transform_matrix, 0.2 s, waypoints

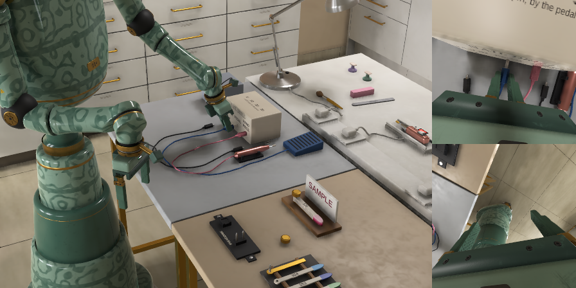R 357 -205 159, 0 0 -100, 0 -100 0, 110. L 382 406 36, 22 25 -94, 73 -68 -1, 15. Base. Camera 1019 -1300 1044, -32 80 -51, 93 37 -1
right matrix: 1.000 0.000 0.000 0.357 0.000 -1.000 0.001 -0.205 0.000 -0.001 -1.000 0.159; gripper: 0.110
left matrix: 0.645 0.731 0.224 0.382 0.688 -0.683 0.247 0.406 0.333 -0.005 -0.943 0.036; gripper: 0.015
base: 0.000 0.000 0.000

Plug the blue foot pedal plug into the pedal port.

right matrix: 1.000 0.000 0.000 0.357 0.000 -1.000 0.000 -0.205 0.000 0.000 -1.000 0.159
left matrix: 0.634 0.737 0.235 0.390 0.692 -0.676 0.254 0.415 0.346 0.002 -0.938 0.037; gripper: 0.000
base: 0.000 0.000 -0.001
